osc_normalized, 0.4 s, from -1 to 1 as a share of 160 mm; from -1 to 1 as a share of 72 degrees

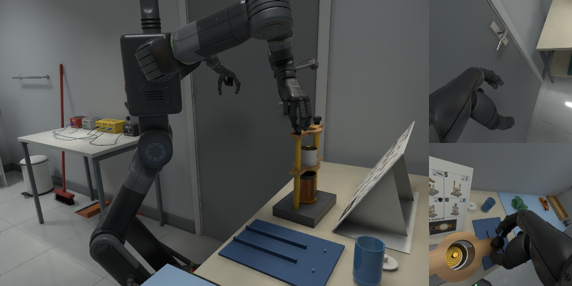R 401 -263 307, 0 0 -100, 2 -100 0, 38, tips 15 20 125, 24 73 125, 6 73 125, -10 41 66, -22 39 60. L 325 427 344, 0 0 -100, -100 -10 0, 70, tips 15 -4 124, 24 -89 126, 6 -90 126, -10 -40 66, -22 -39 59. Base. Camera 41 -1089 503, 12 96 -27, 99 -14 -5

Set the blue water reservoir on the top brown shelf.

[0.002, -0.001, 0.137, 0.000, 0.000, 0.000, 0.21, 0.000, 0.000, 0.000, 0.000, 0.000, 0.000, 0.000, 0.000, 0.000, 0.000, 0.000, 0.000, 0.000, 0.000, 0.000, 0.000, 0.000, 0.000, 0.000, 0.000, 0.000, -0.47, 0.000, 0.000, 0.000, 0.000, 0.000, 0.000, 0.000, 0.000, 0.000, 0.000, 0.000, 0.000, 0.000, 0.000, 0.000, 0.000, 0.000, 0.000]
